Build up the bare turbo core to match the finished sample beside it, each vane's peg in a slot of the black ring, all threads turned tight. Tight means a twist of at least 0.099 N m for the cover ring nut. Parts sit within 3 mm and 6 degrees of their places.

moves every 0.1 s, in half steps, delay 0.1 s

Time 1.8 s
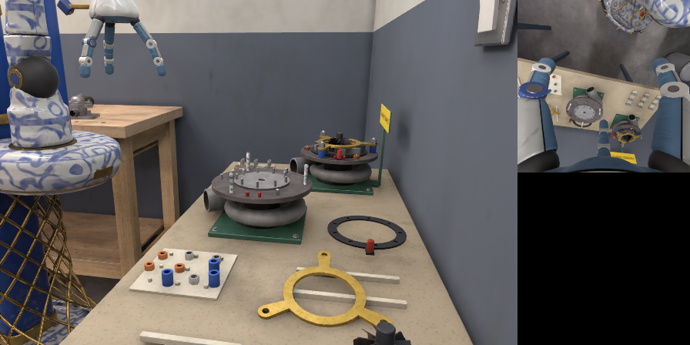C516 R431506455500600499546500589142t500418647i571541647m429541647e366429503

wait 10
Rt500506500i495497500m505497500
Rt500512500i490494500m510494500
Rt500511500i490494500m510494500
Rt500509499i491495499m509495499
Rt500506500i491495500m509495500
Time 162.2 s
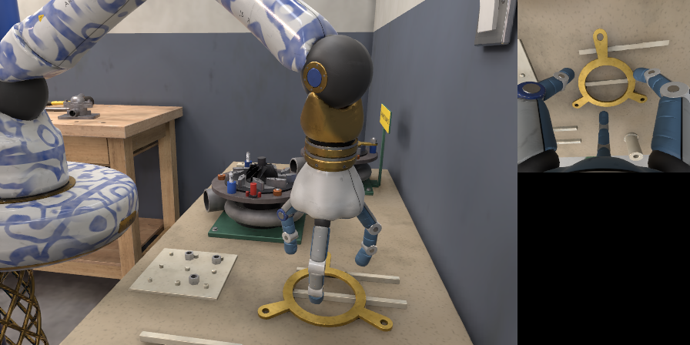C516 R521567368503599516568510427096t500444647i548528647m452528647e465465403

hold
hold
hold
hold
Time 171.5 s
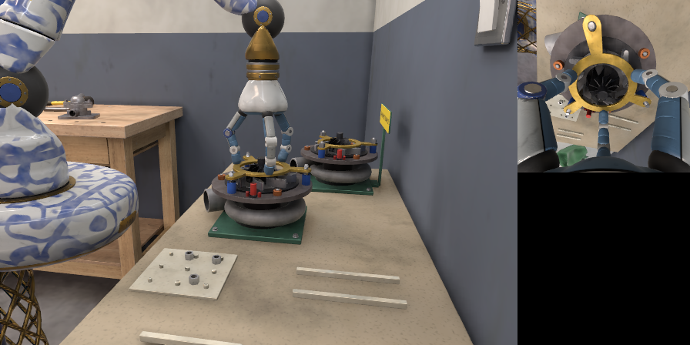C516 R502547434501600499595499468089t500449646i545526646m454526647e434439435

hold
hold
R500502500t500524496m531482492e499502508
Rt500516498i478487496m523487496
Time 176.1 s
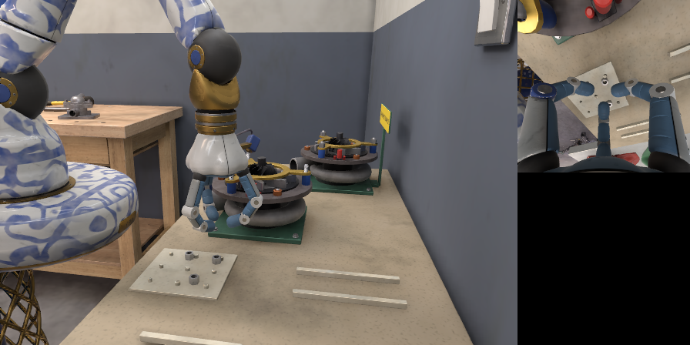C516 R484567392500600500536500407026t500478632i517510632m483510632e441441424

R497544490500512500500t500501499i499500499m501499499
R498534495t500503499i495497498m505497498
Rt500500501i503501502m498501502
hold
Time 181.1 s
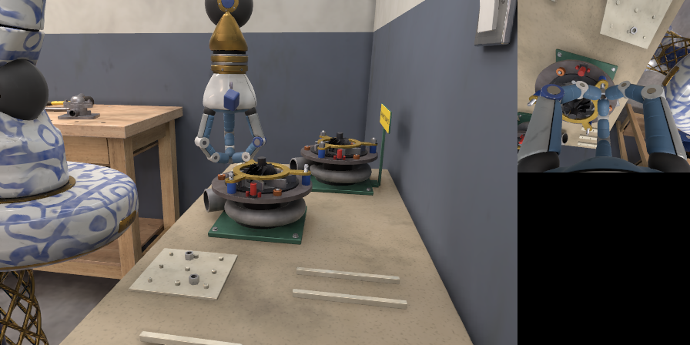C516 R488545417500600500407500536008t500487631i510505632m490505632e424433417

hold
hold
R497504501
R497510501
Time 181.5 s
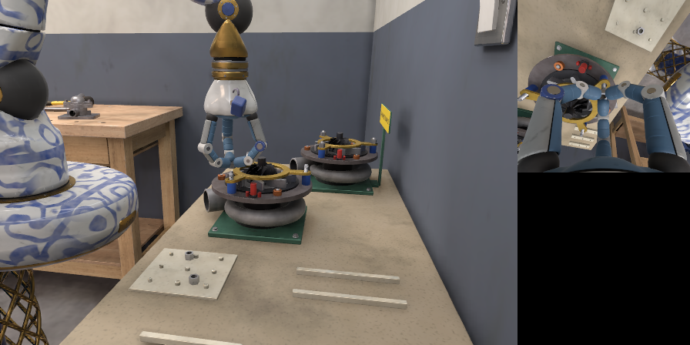C516 R488546418500600500406500533008t500487631i510505632m490505632e424433417

R499510502
R500508500
R500508500
R500512500
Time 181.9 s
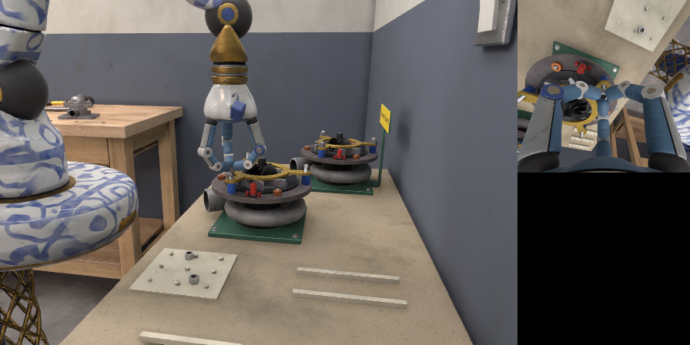C516 R488548418500600500406500533008t500487631i510505632m490505632e425433417

R499514502
R499512502
R499508502
hold
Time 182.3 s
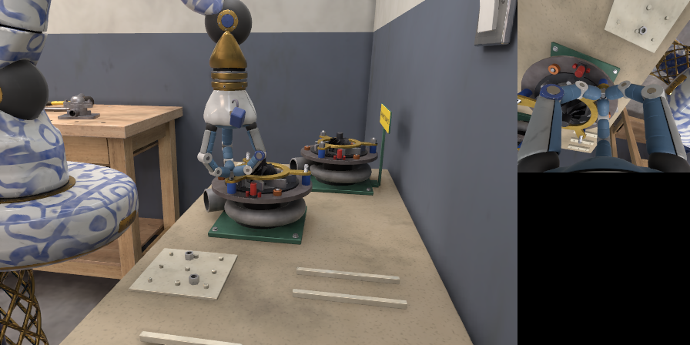C516 R488550418501600500406501533008t500487631i510505632m490505631e426434417

hold
R500504500499526502500t500506497i489495492m509496494
R500504500499558502500i490496493m508496495
R499504502500590500500t500505498i491496494m507497496
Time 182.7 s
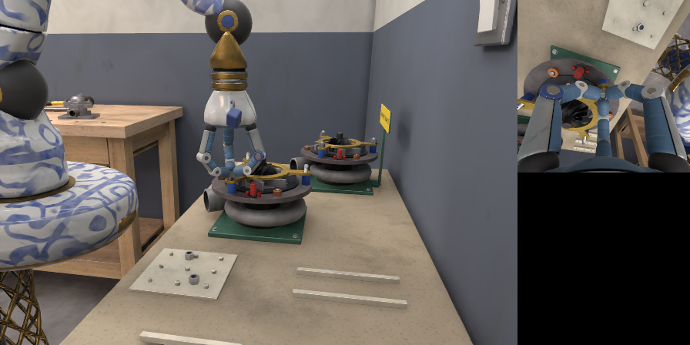C516 R488550418500600500417500556008t500487631i510505632m490505631e426434417

R499504502500612500500i492496495
R499504502500622500500
R500504500499624502500t500504498m506497497
R498504499499624502500i493497496
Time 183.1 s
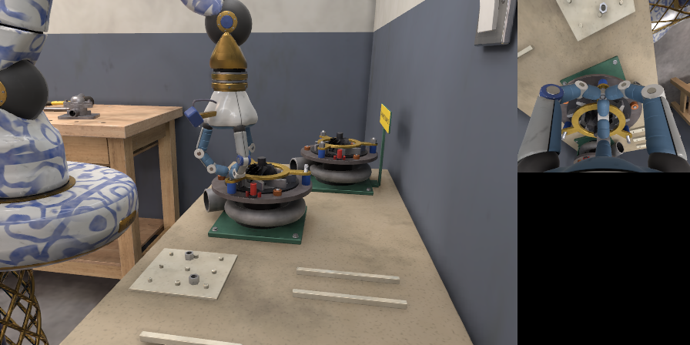C516 R488550418500600500488500599008t500487632i510505632m490505632e426434419

R498504499499624502500
R497504501500624500500
R497504501500626500500i494497496e501502520
R497504501499624502500
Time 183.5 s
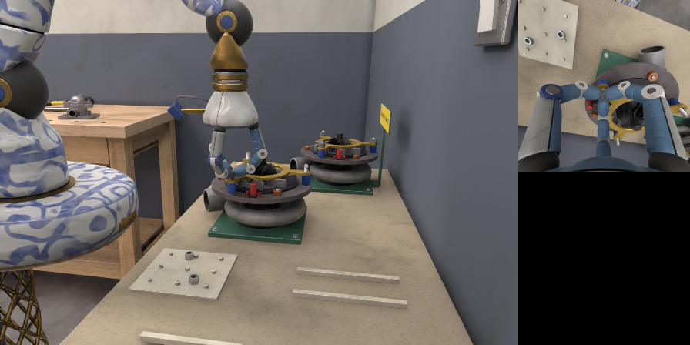C516 R488550418501600500561500579009t500487631i510505631m489505632e426434422

R497504501499624502500
R497504501500624500500
R497502501500624500500
R497504501499624502500
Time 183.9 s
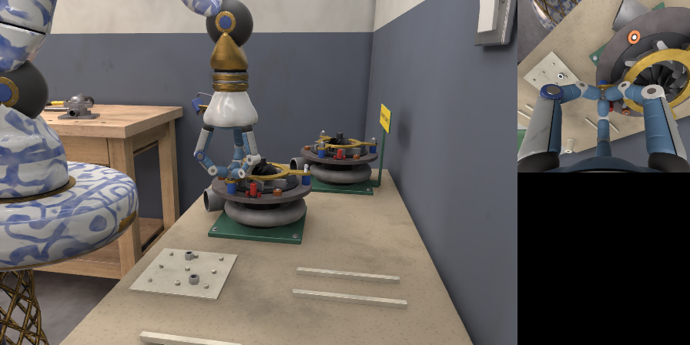C516 R488550418501600500600499505009t500487631i510506631m489506632e427434425

R497504501499624502500
R497504501500624500500
R497504503500626500500
R497502503500626500500e501504526
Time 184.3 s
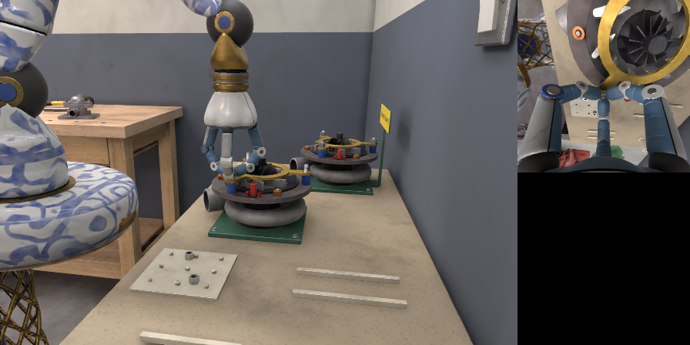C516 R488550418500600500559500419009t500488631i510506632m489506632e427434428

R497504503499624502500
R497504503499624502500
R499504504499624502500m506495496
R499502504500624500500
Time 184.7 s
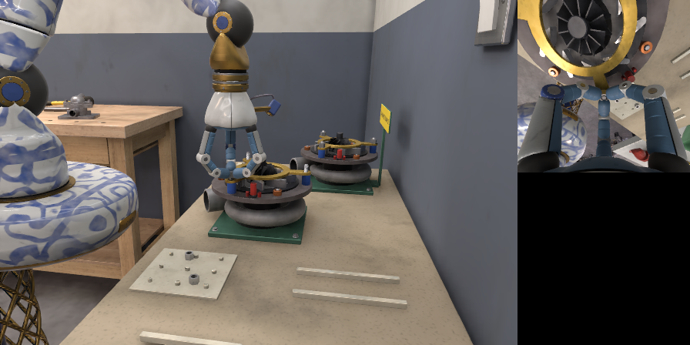C516 R488550418500600500486500401009t500488631i511506632m490506632e428435433

R499504504498624499500
R499504504497624501500
R499502504499614502500e503512539
R499502504500574500500
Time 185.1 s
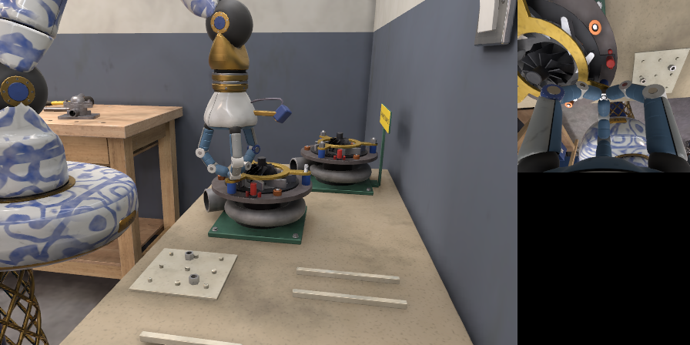C516 R488550418500600500412500452009t500487631i511506632m490506631e428437439

R499502504500532500500
hold
hold
R500500500500496500500t500502499i494497497m504497498
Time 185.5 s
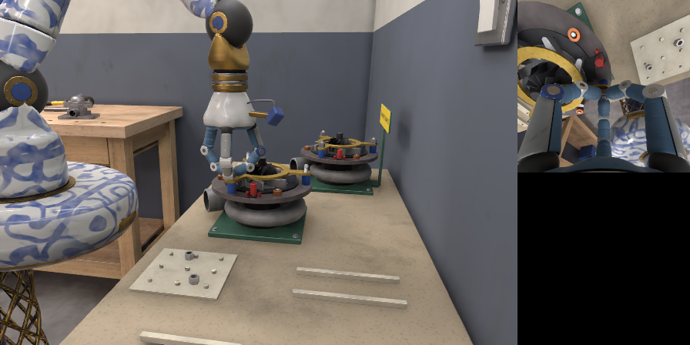C516 R488550418500600500409500458009t500487631i511506632m490506631e428438441

R501498498500486500500t500501500i498499499m501499499
R501498498500462500500t500499500i501500500m499500500
R501500498500438500500i502501500m499501500
R500500500500412500500t500498500i502501500
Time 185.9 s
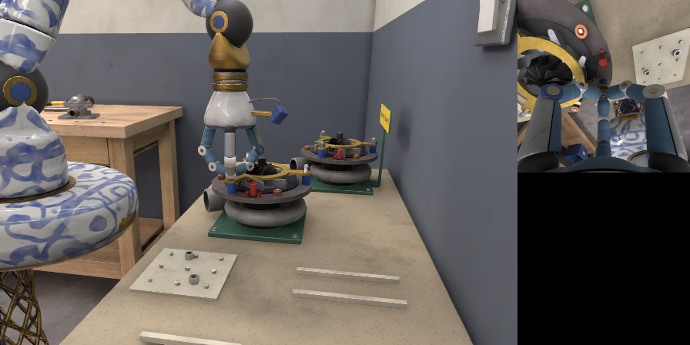C516 R488550417500600500423500437012t500486632i512506632m488506632e428437438

R500500500500394500500i502501500m499501500
R501500498501386498500t500498499m499501499
R501500498503384499500
R500498500502384501500t500500499m500501499
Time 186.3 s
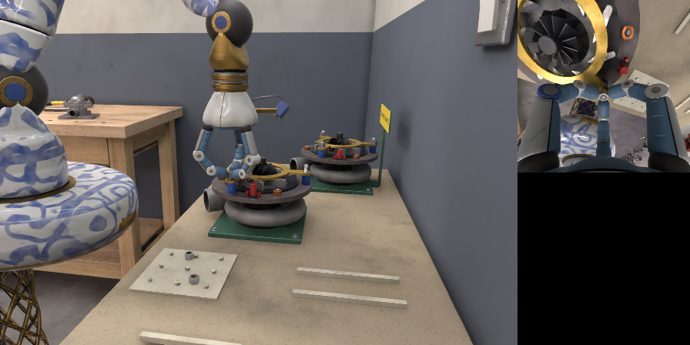C516 R488550417500600500490500400015t500484631i514507632m487507631e427435432

R500498500500382500500t500500501m499501500
R500500500500384500500i501501500m498501501
R500500500500384500500
R500500500502384501500
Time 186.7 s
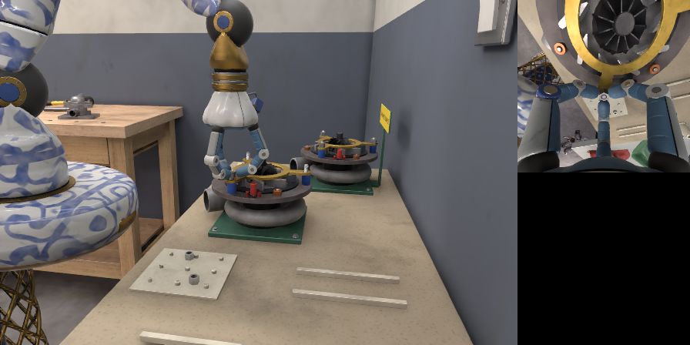C516 R488550417500600499568500426017t500484632i515508632m486508632e427435428

R500500500502384501500
R501500498503384499500
R500500500501384498500t500499501
R498500499500384500500
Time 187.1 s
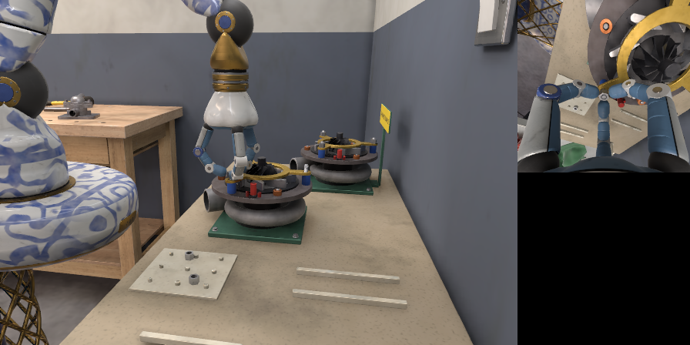C516 R488550417500600500599500511018t500483632i515508632m486508632e427434424

R500498500500384500500
R500498500500384500500e500500494
R500500500500384500500
R499500502500384500500
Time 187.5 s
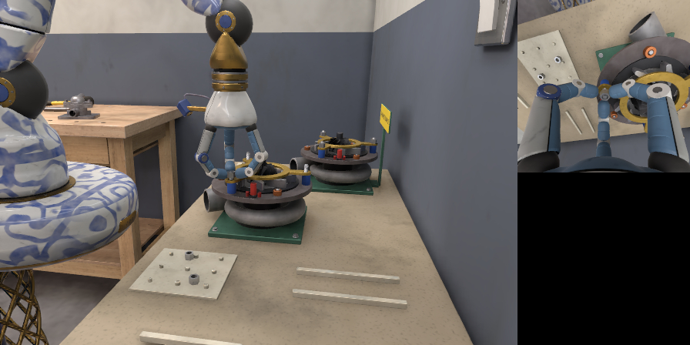C516 R488550417500600500566500575018t500483633i515508632m486508632e427434422

R500500500502384501500
R501500498502384501500
R500500500500384500500
R500500500500382500500
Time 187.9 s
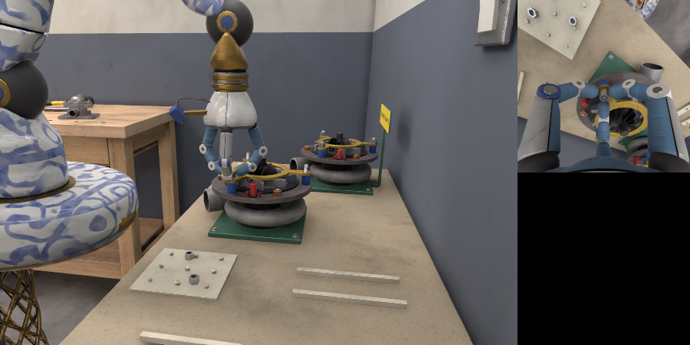C516 R488550417500600500489500599018t500483633i515508632m486508632e427434419

R498498499500382500500
R501500498500384500500
R500500500501392498500
R500500500503430499500
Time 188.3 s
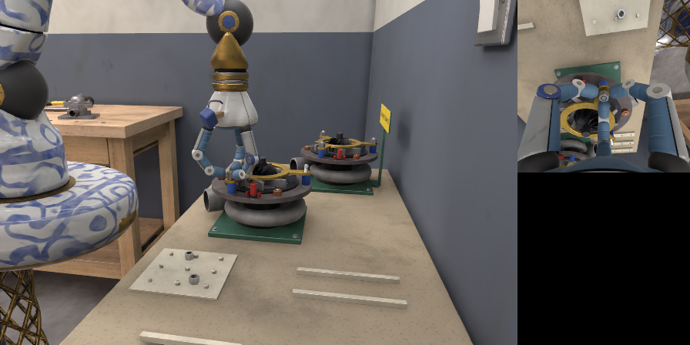C516 R488550417500600500420500560018t500483633i515508632m486508632e427434417

R500498500500472500500
R500500500
R499500502500500500500
hold
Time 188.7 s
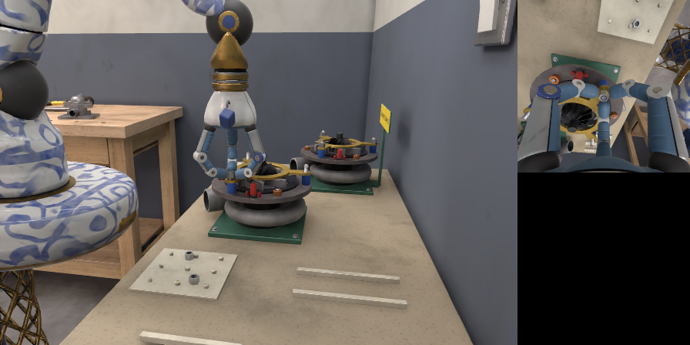C516 R488550417500600500413500550018t500483633i515508632m486508632e427434417

hold
R500500500500502500500t500503500i498499501m502499501
R500498500500506500500t500505500i496498501m504498501
R500498500500518500500t500505500i496498500m504498500
R500500500500536500500t500505500i495497500m505497500
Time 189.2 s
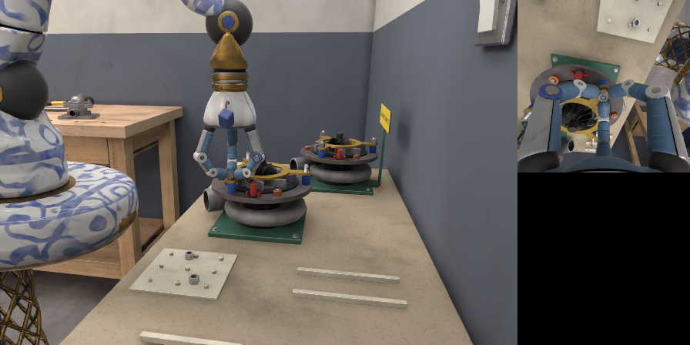C516 R488550417500600500415500552013t500486633i513507633m488507633e426434417

R500500500500570500500t500499499i495497499m500499499
R500500500500600500500t500501498i498499498m502498498
R500500500500616500500t500504497i496498496m505496495
R500500500499620502500t500507496i494497494m508495494e501502520
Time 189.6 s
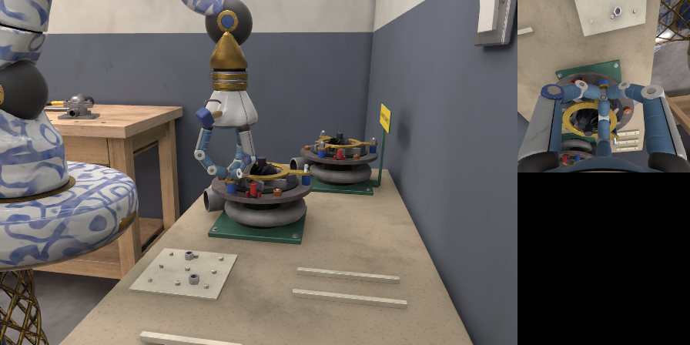C516 R488550418500600500455500589011t500486633i511506633m488507633e426434418

R500500500499622502500t500506497i493496495
R500500500500622500500
R501498498500622500500
R501498498499622502500
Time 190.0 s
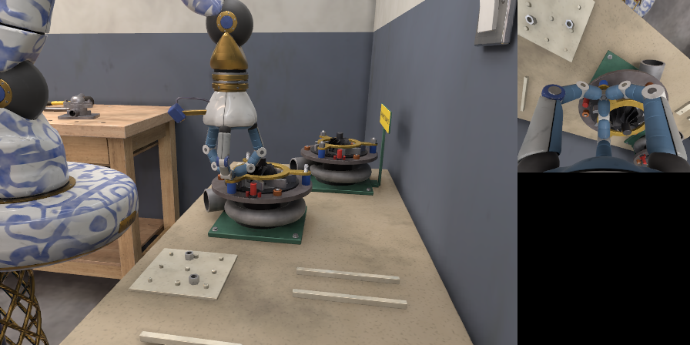C516 R488550418500600500549500587009t500488632i511506632m489507632e426434421

R500500500499622502500
R500500500498622499500
R500500500498620499500
R501500498500622500500
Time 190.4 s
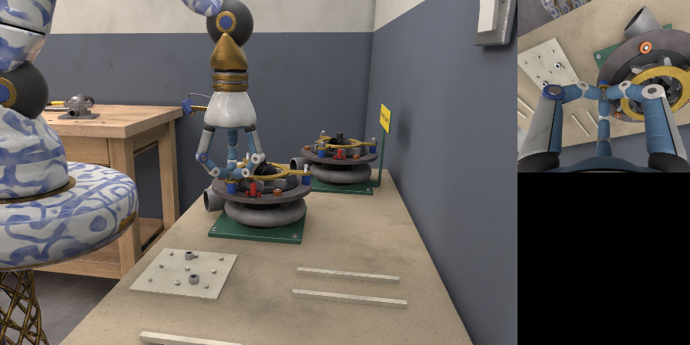C516 R488550418500600500595500530009t500488632i511506632m489507632e427434424

R501500498500622500500
R501500498500620500500e501502522
R500500500500620500500
R500500500499622502500
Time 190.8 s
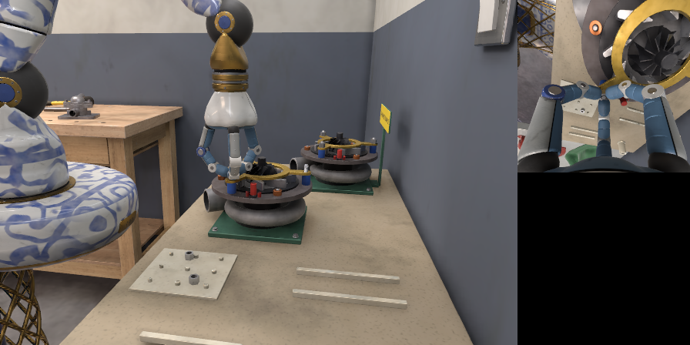C516 R488550418500600500585500447009t500488632i511506632m489507632e427435428

R498500499499622502500
R498500499500622500500
R498500499498622499500
R500500500498620499500
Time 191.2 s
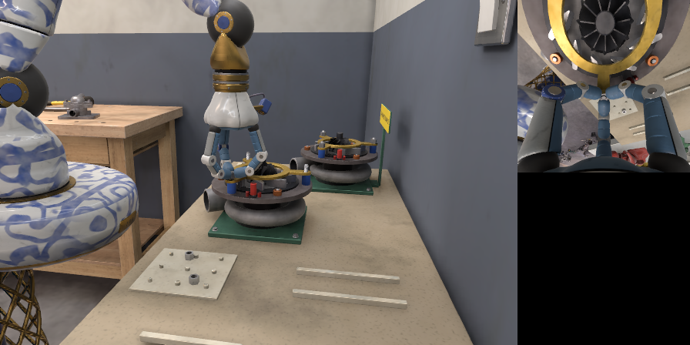C516 R488550418500600500513500401009t500488632i511506632m489507632e427435431

R500500500500620500500
R498500499500620500500e503508533
R500500500499622502500
R500500500499614502500
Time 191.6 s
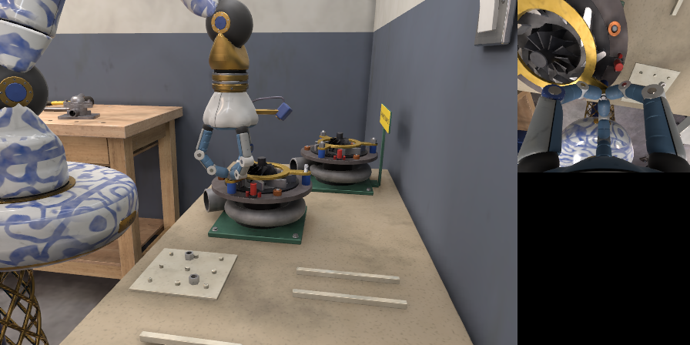C516 R488550417500600500433500426009t500488632i511506632m489506632e428437438

R500500500500572500500
R500500500500528500500
Rt500504498i494498496m505496497
Rt500503498m504496497
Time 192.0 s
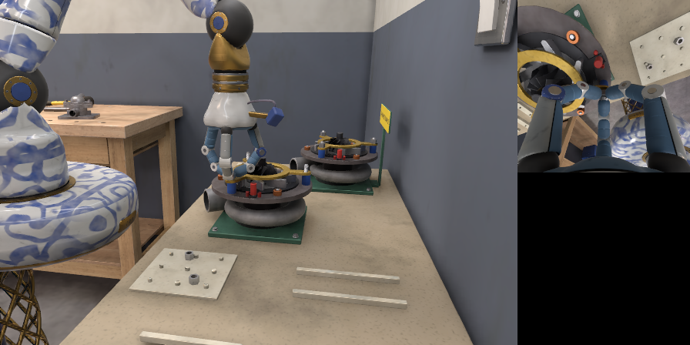C516 R488550417500600500408500461009t500488632i511506632m489507632e428438440

Rt500502499i496499498m503497498
R500500500500496500500t500501499i499499499m501499499
R500500500500488500500t500499500i501500500m500501500
R498500499500464500500t500499500i501500500m499501500
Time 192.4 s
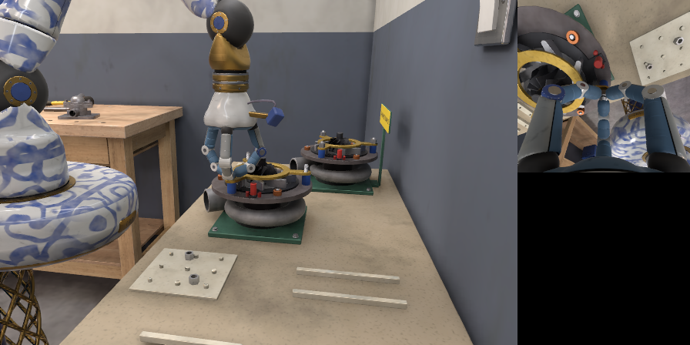C516 R488550417500600500409500459010t500487632i511506632m488507633e428438440

R498500499500436500500t500498500i502501500
R500500500500410500500t500498500i502501500m498501500
R500498500501392498500t500497500i503501500
R500498500501384498500
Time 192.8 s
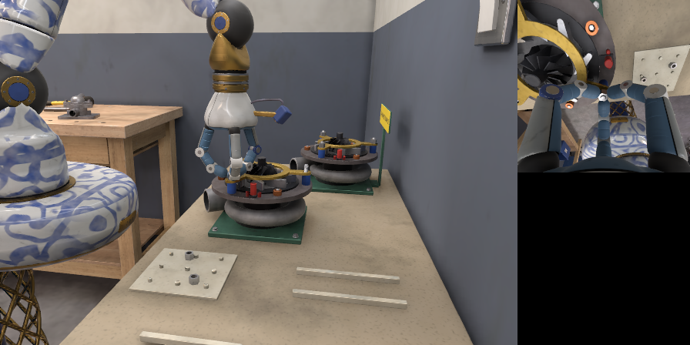C516 R488550418500600500449500414016t500484633i513508633m487508633e428436435

R500500500501382498500
R500500500500380500500
R500500500500382500500
R500498500502382501500i500501500m499500500
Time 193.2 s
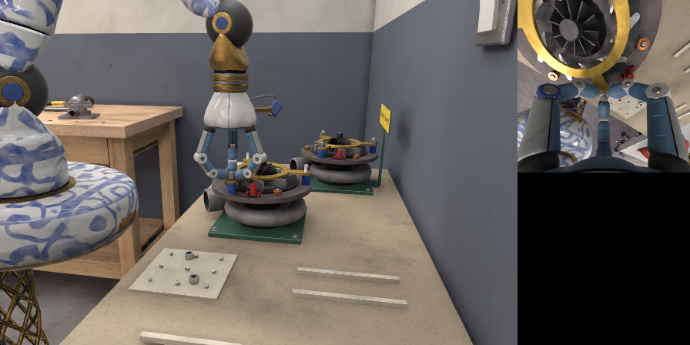C516 R488550418500600500521500402018t500483633i515508633m486508633e427435430

R500500500502382501500
R501500498500382500500
R501500498501382498500
R500498500502382501500
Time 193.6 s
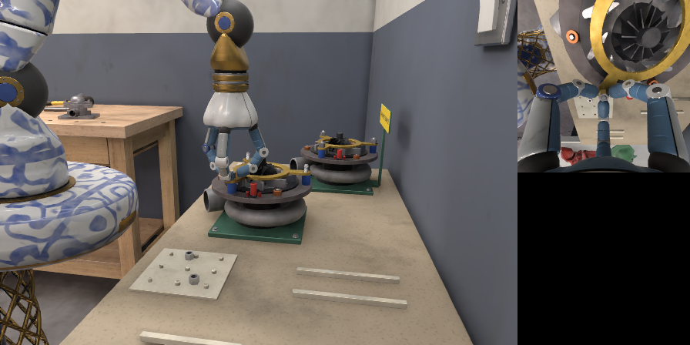C516 R488550417500600500592500460018t500483633i515509633m485508633e427434426

R498500499502382501500
R500500500500382500500
R500500500500380500500e498500493
R500498500500382500500
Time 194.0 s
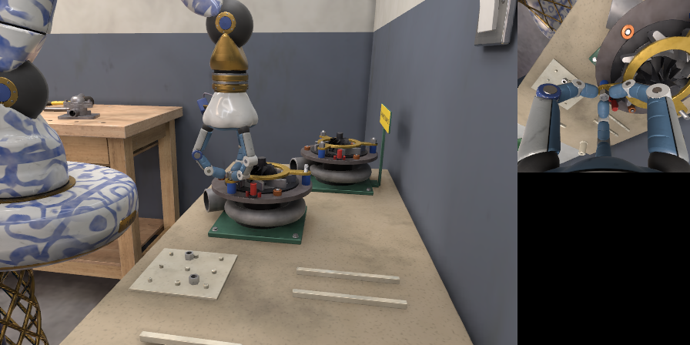C516 R488550417500600500590500543018t500483633i515509633m485508633e427434423

R500500500500382500500
R498500499502382501500
R500500500502380501500
R500498500500380500500
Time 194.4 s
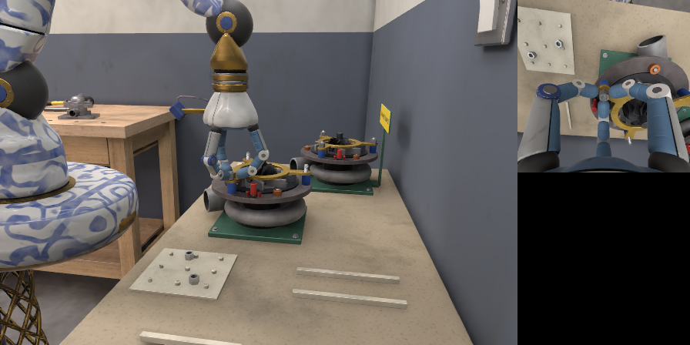C516 R488550417500600500538500593018t500483633i515509633m485508633e427434420

R500498500501382498500
R500500500501382498500
R500500500500382500500
R500500500500382500500
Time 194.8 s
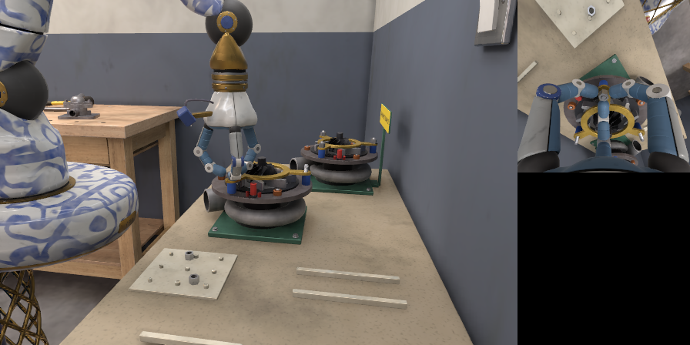C516 R488550418500600500446500584018t500483633i515509633m485508633e427434418

R500500500502390501500
R499500497500428500500
hold
R500500500500496500500
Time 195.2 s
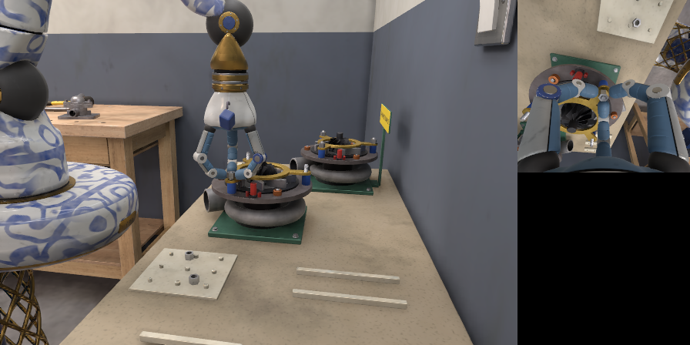C516 R488550417500600500411500545018t500483633i515509633m485508633e427434416

hold
hold
R500498500500502500500t500503500i498498500m503498500
R500498500500506500500t500505500i496497500m505497500
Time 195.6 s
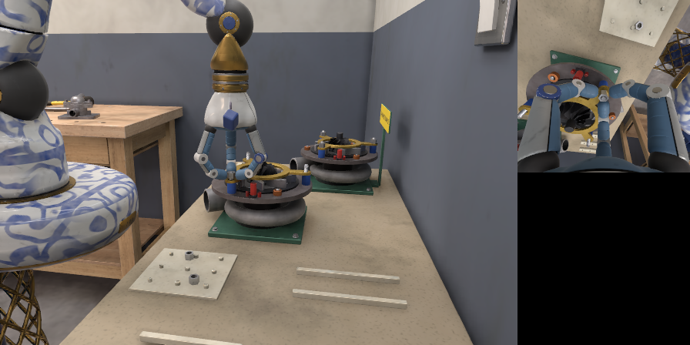C516 R488550417500600500411500545017t500483633i514508633m486508633e427434416

R500498500500518500500t500505500i496497500
R500500500500536500500t500505500i495498500m501500499
R500500500500570500500t500500499i499500500m502499499
R500500500500600500500t500502498i497499498m505497497
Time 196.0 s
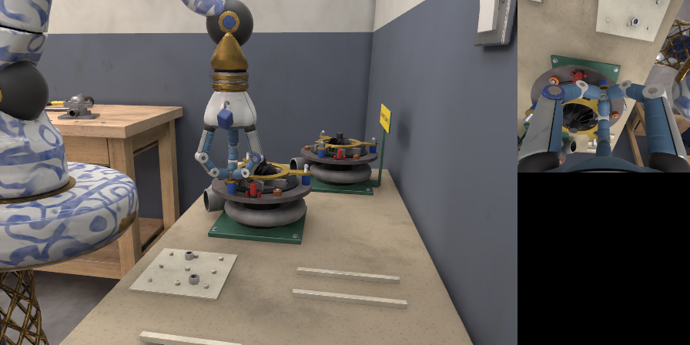C516 R488550417500600500421500561010t500488633i511506633m488507634e427434417

R500500500500616500500t500504497i494497495m508495495e501500520
R500500500500620500500t500505497i492496494m509494494
R500500500497622501500m508494494
R500500500499622502500
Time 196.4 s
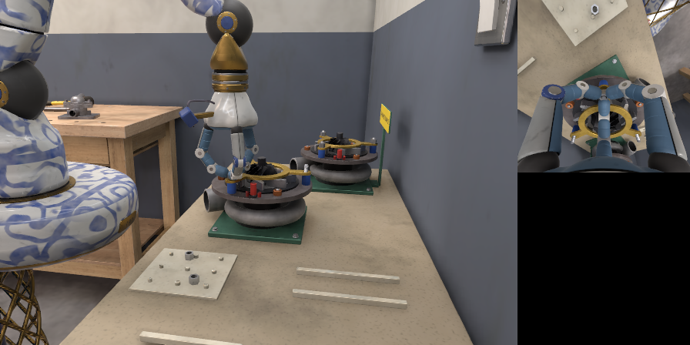C516 R488550418500600500502500600009t500488632i511506632m490507633e427434420

R500500500500622500500i493497495
R500500500500622500500
R500498500498620499500
R500498500499620502500
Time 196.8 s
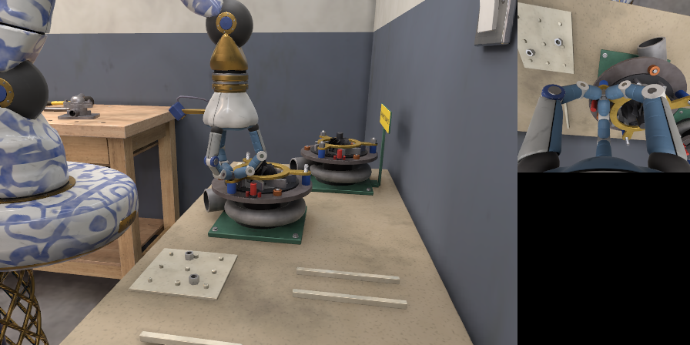C516 R488550418500600500578500563009t500488632i511506632m490506633e427434423

R500500500500620500500
R500500500500622500500
R500500500500622500500
R500500500499622502500
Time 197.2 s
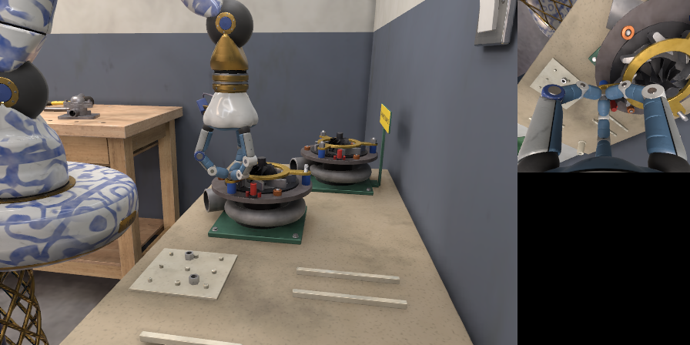C516 R488551418500600500598500481009t500488632i511505632m490506633e427434425

R500500500499620502500e500502523
R500500500500620500500
R500498500498622499500
R500500500498622499500
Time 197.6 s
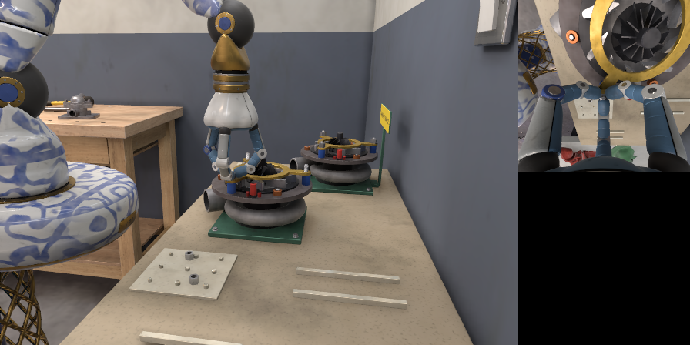C516 R488551418500600500558500419009t500488632i511506632m489506633e427435429

R500500500500620500500
R500500500500620500500
R500500500499622502500
R500500500497622501500e502508535
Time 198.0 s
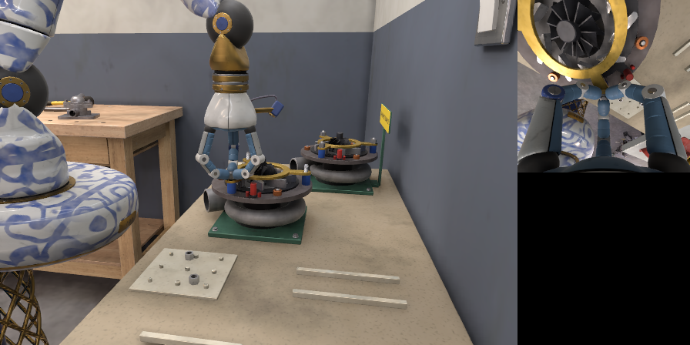C516 R488551417500600500476500403009t500488632i511506632m489506633e428436433

R500500500498620499500
R499498502498612499500
R500500500500574500500t500505497m507494495
R500500500500530500500
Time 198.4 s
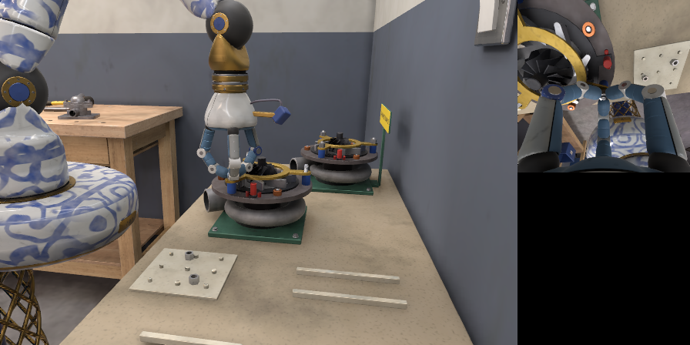C516 R488551417500600500413500451009t500488632i511506632m490506633e428437440

hold
Rt500503498i495498497m504496497
Rt500502499i496499498m503497498
R500498500500494500500t500501499i499499499m501499499
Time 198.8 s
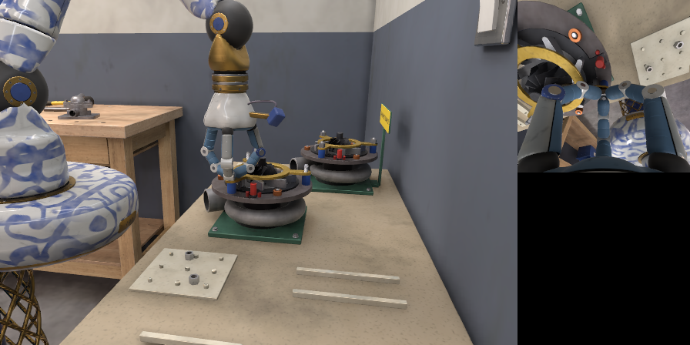C516 R488551417500600500410500456009t500487632i511506632m489506633e428437440

R500498500500486500500t500499500i501500500m500500499
R500498500500464500500t500499500i501500500m499500500
R500498500500438500500t500498500i501501500m499501500
R500498500500410500500t500498500i502501500m498501500
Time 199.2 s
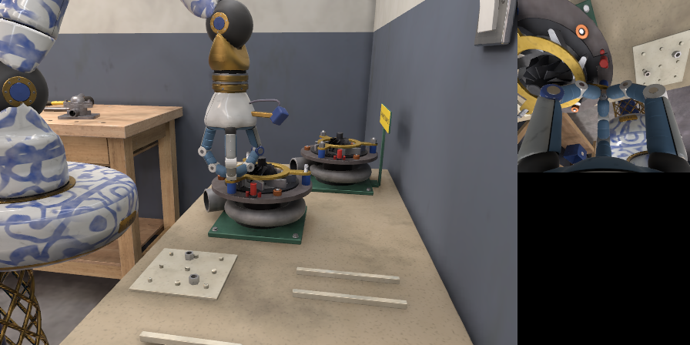C516 R488550417500600500424500435013t500486633i512507633m488506633e428437437

R500500500500392500500t500497499i502501499m498502499
R500500500500384500500i502501499
R500500500502384501500t500499500m498501500
R500498500502384501500m499501500
